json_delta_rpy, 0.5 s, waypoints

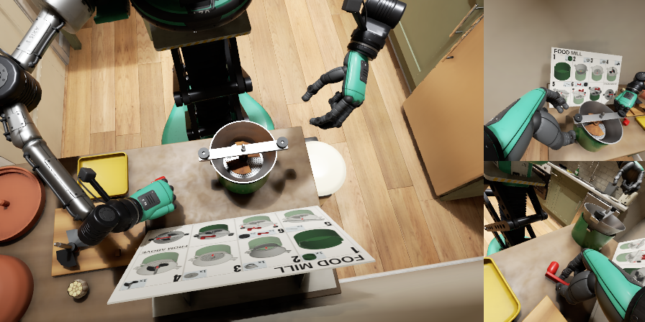R 483 -199 17, -23 -6 -97, -31 95 2, 0, tips 16 34 124, 17 51 125, 7 45 63, -10 43 56, -22 41 51. L 435 176 205, 2 -72 -70, -100 -3 0, 44, tips 15 -17 124, 23 -76 125, 6 -76 125, -10 -40 67, -22 -39 59. Base. Camera 736 -51 800, -35 9 -93, 24 97 0

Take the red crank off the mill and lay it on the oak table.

{"right": {"position": {"x": 0.1, "y": -0.3, "z": -0.2}, "rotation": {"roll": 0.0, "pitch": 0.0, "yaw": 0.2}, "grip": 0.06, "thumb": {"thumb_x": 0.5, "thumb_y": -4.7, "thumb_z": 0.3}, "index": {"index_x": -0.2, "index_y": 4.5, "index_z": 0.3}, "middle": {"middle_x": 0.0, "middle_y": 0.0, "middle_z": -0.1}, "ring": {"ring_x": -0.2, "ring_y": 0.4, "ring_z": -0.3}, "little": {"little_x": 0.4, "little_y": -0.1, "little_z": 0.0}}, "left": {"position": {"x": -0.1, "y": 0.0, "z": 0.1}, "thumb": {"thumb_x": 0.0, "thumb_y": 0.3, "thumb_z": 0.4}, "index": {"index_x": 0.0, "index_y": -0.2, "index_z": 0.0}, "middle": {"middle_x": 0.0, "middle_y": -0.2, "middle_z": 0.0}, "ring": {"ring_x": 0.0, "ring_y": 0.0, "ring_z": 0.1}, "little": {"little_x": 0.1, "little_y": 0.0, "little_z": -0.1}}, "base": {"forward": -0.1, "left": 0.0, "turn_left": 0.0}}
